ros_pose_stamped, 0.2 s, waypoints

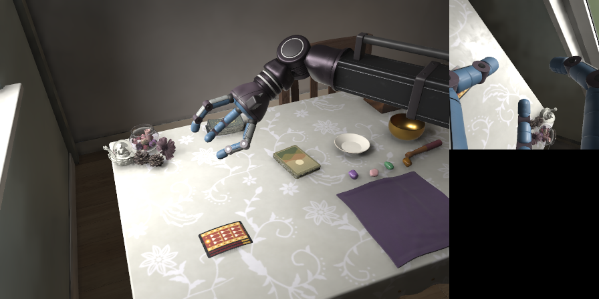R 607 -552 304, 83 8 -55, 32 -88 36, 69, tips 0 -42 146, 37 21 146, -37 21 146. Camera 765 121 779, -22 -78 -59, -95 31 -6
pose: {position: {x: 0.6073, y: -0.5523, z: 0.3040}, orientation: {x: 0.847, y: 0.236, z: 0.469, w: 0.081}}
gripper: {position: 0.0688}
thumb: {thumb_x: 0.0000, thumb_y: -0.0424, thumb_z: 0.1463}
index: {index_x: 0.0367, index_y: 0.0212, index_z: 0.1463}
middle: {middle_x: -0.0367, middle_y: 0.0212, middle_z: 0.1463}

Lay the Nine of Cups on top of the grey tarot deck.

pose: {position: {x: 0.6077, y: -0.5520, z: 0.2537}, orientation: {x: 0.845, y: 0.239, z: 0.472, w: 0.080}}
gripper: {position: 0.0683}
thumb: {thumb_x: 0.0000, thumb_y: -0.0431, thumb_z: 0.1463}
index: {index_x: 0.0371, index_y: 0.0213, index_z: 0.1462}
middle: {middle_x: -0.0371, middle_y: 0.0213, middle_z: 0.1462}
